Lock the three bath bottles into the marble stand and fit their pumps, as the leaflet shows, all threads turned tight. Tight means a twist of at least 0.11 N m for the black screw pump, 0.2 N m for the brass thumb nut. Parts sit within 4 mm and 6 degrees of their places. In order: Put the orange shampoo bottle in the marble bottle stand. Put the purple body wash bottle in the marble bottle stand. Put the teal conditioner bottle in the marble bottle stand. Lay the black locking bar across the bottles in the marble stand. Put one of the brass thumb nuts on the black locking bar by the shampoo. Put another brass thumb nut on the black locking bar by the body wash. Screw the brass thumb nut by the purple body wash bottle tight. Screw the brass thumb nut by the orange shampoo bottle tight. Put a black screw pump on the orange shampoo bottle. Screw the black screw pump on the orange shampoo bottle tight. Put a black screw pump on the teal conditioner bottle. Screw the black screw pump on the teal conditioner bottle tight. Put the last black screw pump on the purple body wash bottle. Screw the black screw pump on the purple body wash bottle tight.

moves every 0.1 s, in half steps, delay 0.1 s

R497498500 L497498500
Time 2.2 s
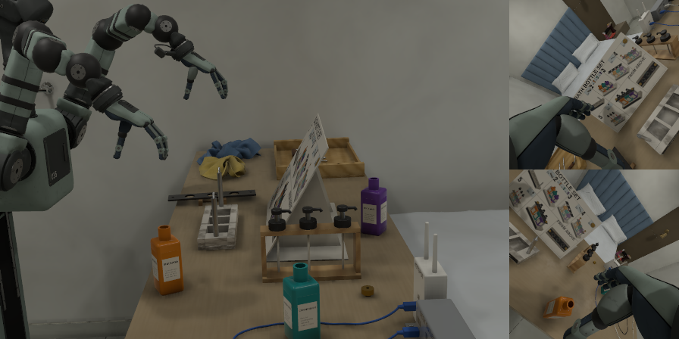C515 R437579588500600501599500488081t513490603i518589604m503590605r489590602e374523639 L465566692500600501401500512080t513510603i518411604m503411605r489410602e395527742

R497494500 L497496500
R497486500e503486500 L497486500e501486498
R497472500e503472500 L497470500e503472500
R497458500e503460500 L497456500e501460498
R497448500e500458497 L499448502e499456494
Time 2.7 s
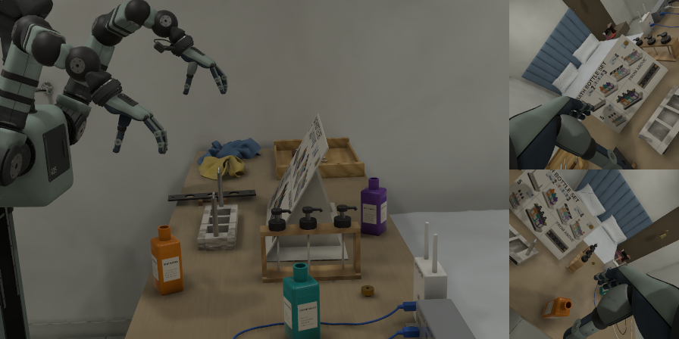C515 R437574588500600501599500488081t513490603i518589604m503590605r489590602e374518639 L465561692500600501401500511080t513510603i518411604m503411605r489410602e395521742

R497446500e500456497 L499448502e499456494
R497452500e500458497 L497452500e501458496
R499454502e501458498 L497454500e503458497
R499456502e501458498 L497456500e501458498
R499458502e503458500 L497458500e503458500
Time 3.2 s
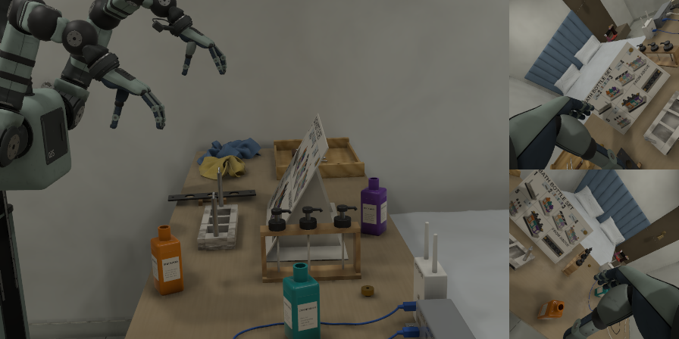C515 R437561588500600501599500488081t513490603i518589604m503590605r489590602e373506639 L465548692500600501401500511080t513510603i518411604m503411605r489410602e395510741

R497458500e504458498 L497458500e503458500
R497456500e504458498 L497456500e503458500
R497456500e501458498 L497458500e503458500
R497458500e501458498 L497458500e503458500
R497458500e504458498 L499458502e503458500
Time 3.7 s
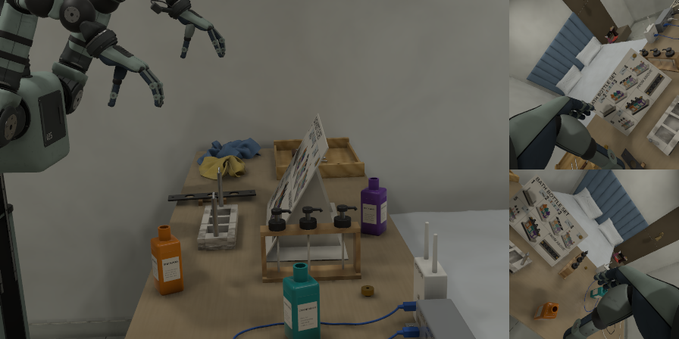C515 R437550588500600501599500488081t513490603i518589604m503590605r489590602e373495639 L465537692500600501401500512080t513510603i518411604m503411605r489410602e395498741

R497464500e506460499 L499464502e506460502
R499476502e507466501 L497476500e506468505
R499490502 L497490500
hold
hold
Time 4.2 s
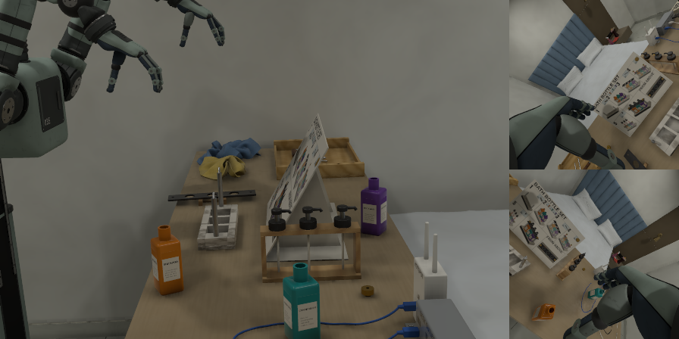C515 R437545588500600501599500488081t513490603i518589604m503590605r489590602e374488639 L465532692500600501401500512080t513510603i518411604m503411605r489410602e395492742

hold
hold
L496508515
L496520533
L497534557
L497546576
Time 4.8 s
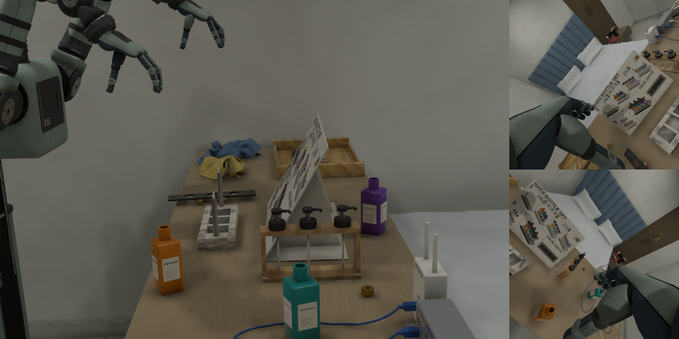C515 R437545587500600501599500488081t513490603i518589604m503590605r489590602e374488639 L465535696500600501401500512080t513510603i518411604m503411605r489410602e395494749

L497554586
L497558588
L496558590
L496558590
L497558588e490556575
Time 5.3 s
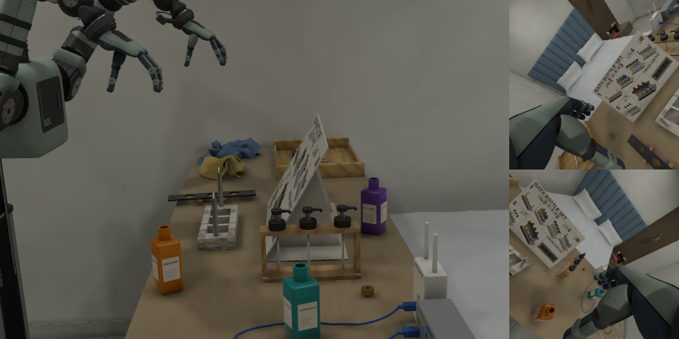C515 R437545588500600501599500488081t513490603i518589604m503590605r489590602e374488639 L465550719501600500401500512080t513510603i518411604m503411605r489410602e392504770

L496560590500500500500
L497560591
L497558588
L495556584
R497500497 L496550574
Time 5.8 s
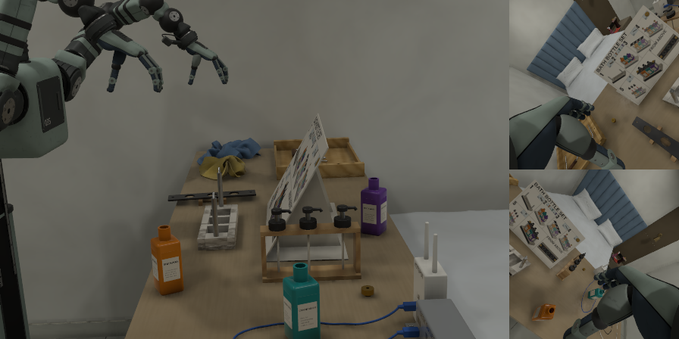C515 R437545588500600501599500488081t513490603i518589604m503590605r489590602e374488639 L465565743500600500401500512080t513510603i518411604m503411605r489410602e387521788

L497536557
L498524537
L498510519
hold
hold
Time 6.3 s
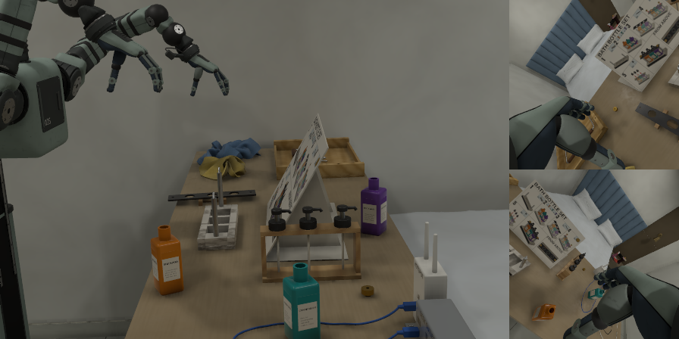C515 R437545588500600501599500488081t513490603i518589604m503590605r489590602e374488639 L464573755500600500401500512080t513510603i518411604m503411605r489410602e384528793

hold
L497498497
hold
L495498496
L495496496
hold
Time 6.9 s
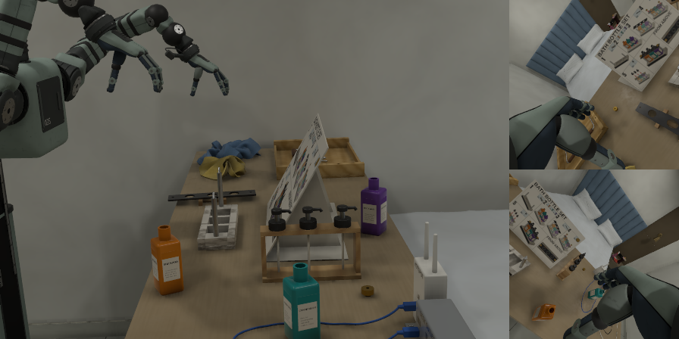C515 R437545588500600501599500488081t513490603i518589604m503590605r489590602e374488639 L464573754500600500401500512080t513510603i518411604m503411605r489410602e384528793

hold
L497498497
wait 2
R501506496
R505520494500496503500
R510536490503494505500e512498473
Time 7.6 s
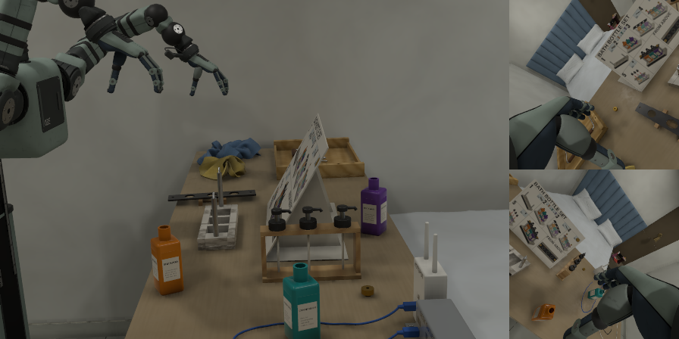C515 R438546588499600500599501489081t513490603i518589604m503590605r489590602e375489638 L464573754500600500401500512080t513510603i518411604m503411605r489410602e384528793

R517548488505492507500e510496459
R520562488504490508500e517500452
R523576491504488508500e522504445
R524586496505486509500e524508437
R524594502505484509500e526512428
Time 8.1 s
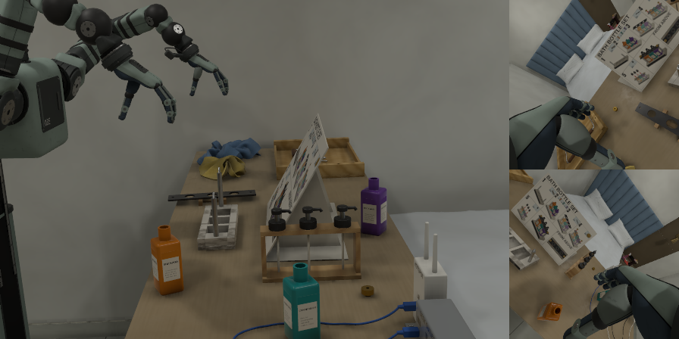C515 R444564586491600504600509500081t513490603i518589604m503590605r489590602e379489625 L464573754500600500401500512080t513510603i518411604m503411605r489410602e384528793

R524602509505480509500e526516418
R523604516506478508500e526522412
R521602525508478506500e524532408
R519596534507478504500e520538407
R517586540507478501500e515546403
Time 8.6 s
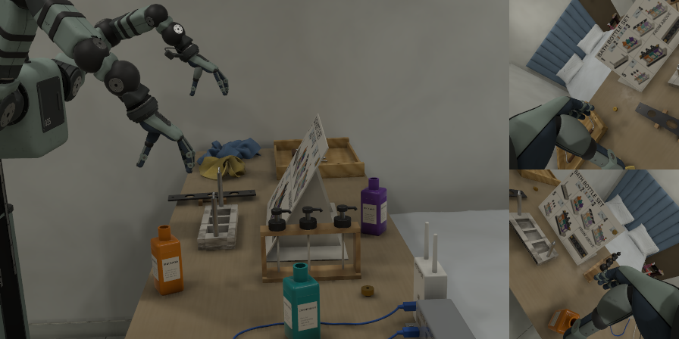C515 R450591592482598507597516520081t513490603i518589604m503590605r489590602e386496601 L464573754500600500401500512080t513510603i518411604m503411605r489410602e384528793

R512574541507478498500e509552404
R512562539505478497500e504560404
R510548535505480494500e498564408
R508532525505484491500e490568414
R507518514502488488500e481570419
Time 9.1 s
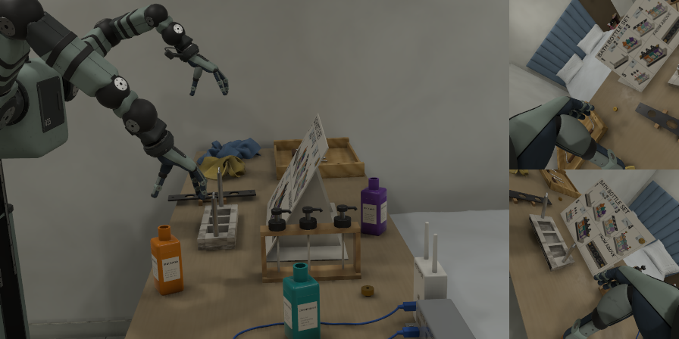C515 R454605602485598509591511539081t513490603i518589604m503590605r489590602e386511577 L464573754500600500401500512080t513510603i518411604m503411605r489410602e384528793

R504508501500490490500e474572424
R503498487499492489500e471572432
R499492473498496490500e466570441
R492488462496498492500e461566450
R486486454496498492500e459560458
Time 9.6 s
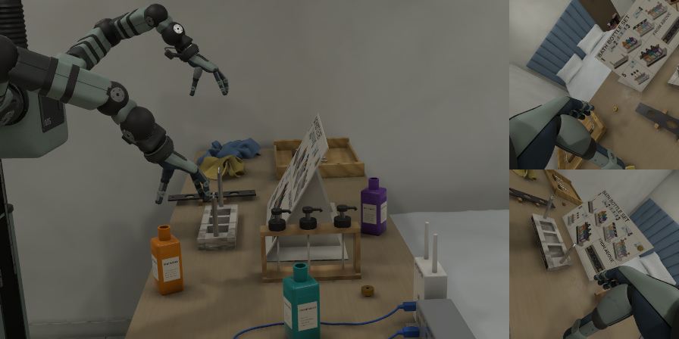C515 R455605598494600507589502545081t513490603i518589604m503590605r489590602e377529559 L464573754500600500401500512080t513510603i518411604m503411605r489410602e384528793

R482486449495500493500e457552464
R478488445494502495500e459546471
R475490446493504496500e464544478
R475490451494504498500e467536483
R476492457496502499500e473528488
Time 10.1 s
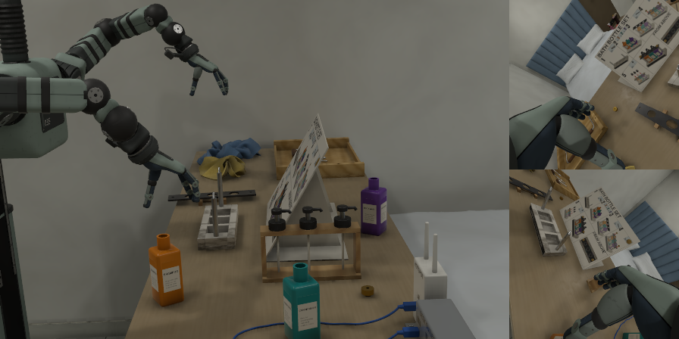C515 R451602584499600502590500543081t513490603i518589604m503590605r489590602e365542552 L464573754500600500401500512080t513510603i518411604m503411605r489410602e384528793

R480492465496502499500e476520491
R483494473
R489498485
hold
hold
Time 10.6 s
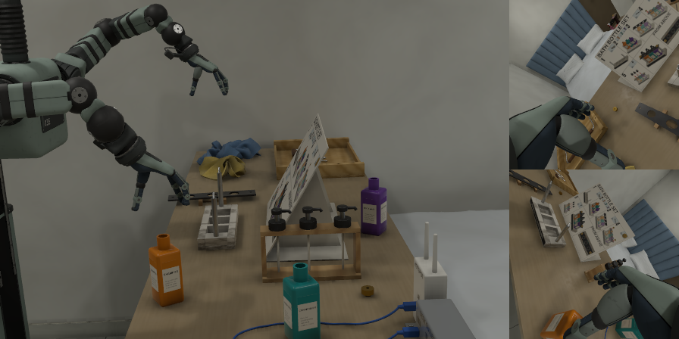C515 R448601577500600500591500542081t513490603i518589604m503590605r489590602e361545550 L464573754500600500401500512080t513510603i518411604m503411605r489410602e384528793

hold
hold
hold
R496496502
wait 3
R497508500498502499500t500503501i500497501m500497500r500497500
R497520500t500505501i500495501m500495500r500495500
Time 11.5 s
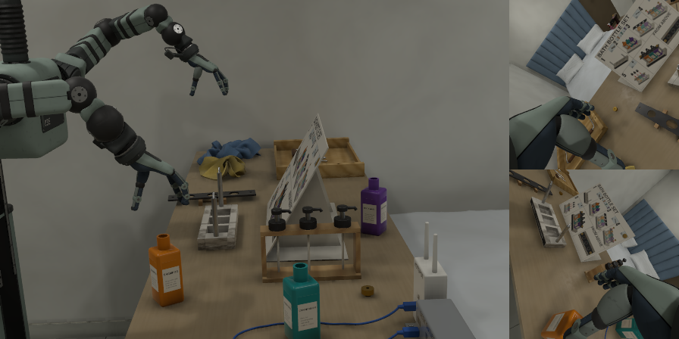C515 R448601578500600500591500542081t513490603i518589604m503590605r489590602e361545550 L464573754500600500401500512080t513510603i518411604m503411605r489410602e384528793

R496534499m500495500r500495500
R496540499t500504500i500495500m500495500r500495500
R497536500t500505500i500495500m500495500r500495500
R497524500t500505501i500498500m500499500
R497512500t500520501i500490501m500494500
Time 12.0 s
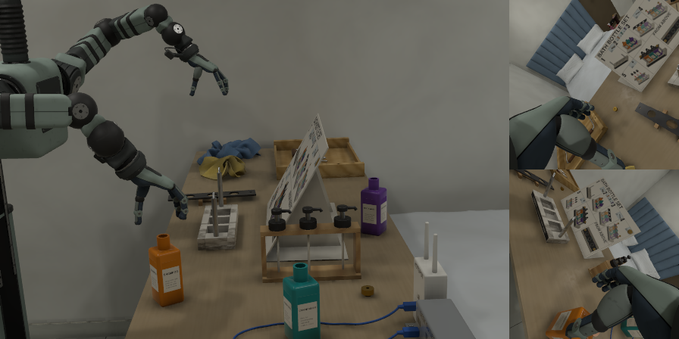C515 R447610578500600500591500542071t513497604i518580605m503582605r490582602e361548550 L464573754500600500401500512080t513510603i518411604m503411605r489410602e384528793

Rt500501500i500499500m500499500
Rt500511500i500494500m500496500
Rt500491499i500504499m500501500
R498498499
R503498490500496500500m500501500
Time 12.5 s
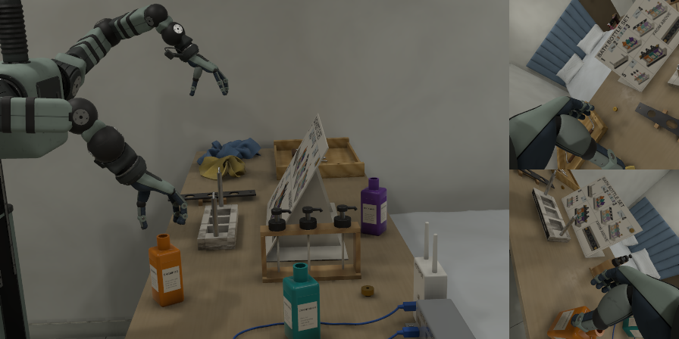C515 R447611578500600500591500542061t513505605i518577605m503579605r490581602e361548550 L464573754500600500401500512080t513510603i518411604m503411605r489410602e384528793

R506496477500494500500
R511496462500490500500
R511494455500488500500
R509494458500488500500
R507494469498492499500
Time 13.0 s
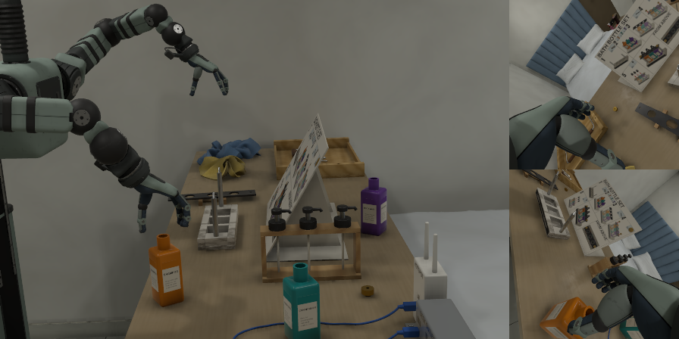C515 R450610569500600500587500548068t513499605i518579605m503580605r490581602e364546551 L464573754500600500401500512080t513510603i518411604m503411605r489410602e384528793

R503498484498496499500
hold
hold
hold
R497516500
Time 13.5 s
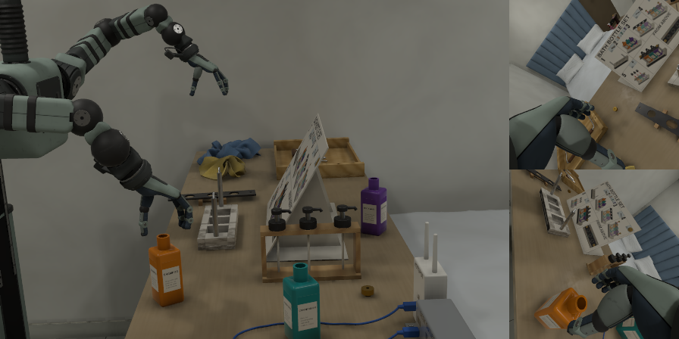C515 R451610566500600500586500551068t513499605i518579605m503580605r490581602e364546551 L464573754500600500401500512080t513510603i518411604m503411605r489410602e384528793

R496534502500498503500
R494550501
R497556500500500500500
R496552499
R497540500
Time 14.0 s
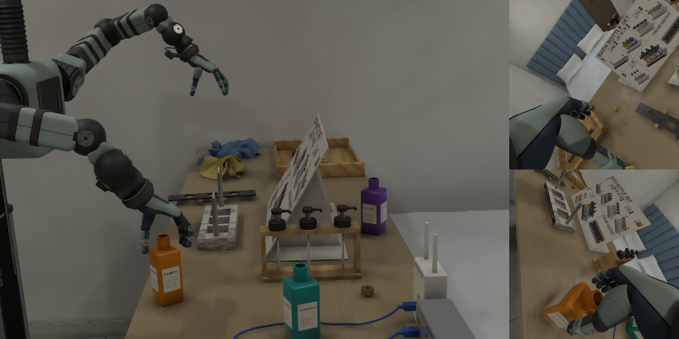C515 R451622566499600500586501551068t513499605i518579605m503580605r490580602e367549551 L464573754500600500401500512080t513510603i518411604m503411605r489410602e384528793

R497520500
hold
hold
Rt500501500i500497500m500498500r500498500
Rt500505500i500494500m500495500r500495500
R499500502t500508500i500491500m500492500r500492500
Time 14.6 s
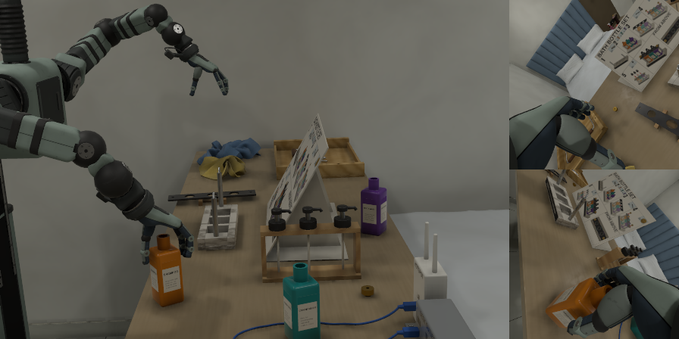C515 R451625566499600500586500551064t513500605i518576605m503578605r490578602e367549551 L464573754500600500401500512080t513510603i518411604m503411605r489410602e384528793

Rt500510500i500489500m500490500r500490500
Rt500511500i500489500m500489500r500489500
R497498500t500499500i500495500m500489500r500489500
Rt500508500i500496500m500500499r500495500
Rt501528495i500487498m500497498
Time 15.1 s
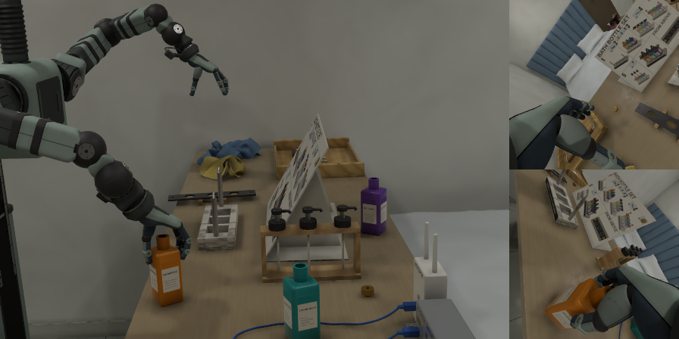C515 R451625566499600500586500551049t513504605i518566605m503566606r489565602e367550551 L464573754500600500401500512080t513510603i518411604m503411605r489410602e384528793

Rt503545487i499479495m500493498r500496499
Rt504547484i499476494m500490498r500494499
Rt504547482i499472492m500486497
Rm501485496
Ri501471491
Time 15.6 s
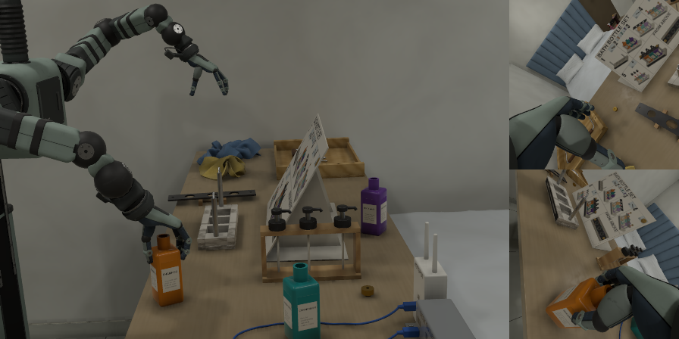C515 R451625566499600500586500551045t514509605i516567605m503567605r489567602e367550551 L464573754500600500401500512080t513510603i518411604m503411605r489410602e384528793

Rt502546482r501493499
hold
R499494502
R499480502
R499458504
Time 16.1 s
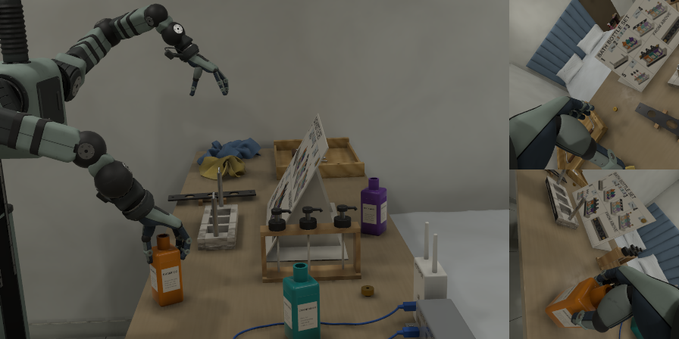C515 R451624566499600500586501551046t514509605i519567605m504567605r490567602e367549551 L464573754500600500401500512080t513510603i518411604m503411605r489410602e384528793

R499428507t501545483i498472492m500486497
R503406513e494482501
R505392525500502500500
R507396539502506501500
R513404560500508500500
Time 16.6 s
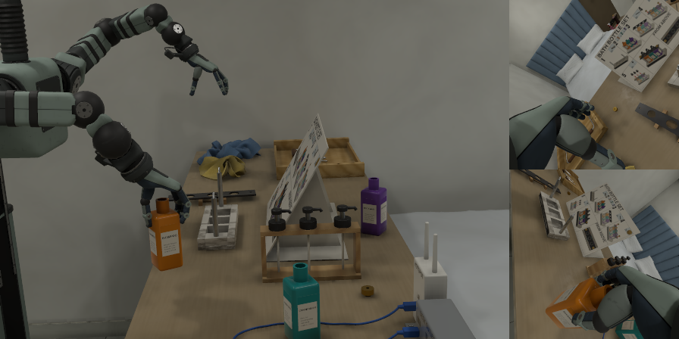C515 R451601571499600500587501550046t513509605i517567605m504567605r489567602e365544551 L464573754500600500401500512080t513510603i518411604m503411605r489410602e384528793

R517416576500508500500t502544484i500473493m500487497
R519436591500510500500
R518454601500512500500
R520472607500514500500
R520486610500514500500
